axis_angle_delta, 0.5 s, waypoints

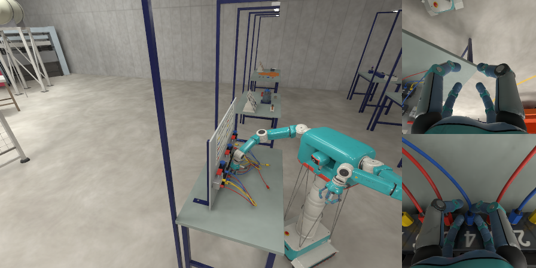R 602 -410 73, 15 -15 -98, 99 4 15, 31, tips 0 -23 122, 12 0 119, 0 21 122, -22 0 123. L 378 267 319, 20 -5 -98, -54 83 -15, 44, tips 0 28 123, 29 0 123, 0 -29 123, -29 0 123. Base. Camera 1360 758 1230, -32 -81 -48, -92 38 -2

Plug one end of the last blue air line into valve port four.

right position: -0.1 0.2 0.0; rotation: 0.74 0.67 -0.03 0.3; gripper: 4.1; thumb: 0.0 -0.2 0.1; index: 2.9 0.0 0.5; middle: 0.0 0.9 0.2; ring: -0.3 0.0 0.1
left position: 0.0 0.0 0.1; rotation: 0.03 -0.74 0.67 0.3; gripper: 4.5; thumb: 0.0 0.0 0.0; index: 0.0 0.0 0.0; middle: 0.0 0.0 0.0; ring: 0.0 0.0 0.0
